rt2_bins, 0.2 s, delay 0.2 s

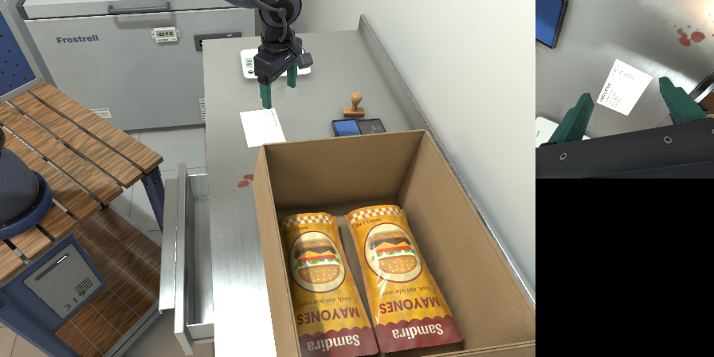R 588 457 1085, 0 7 -100, -3 -100 -7, 83. Camera 1012 -146 1635, -39 52 -76, 79 61 0

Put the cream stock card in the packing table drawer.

0 122 132 116 153 126 115 70
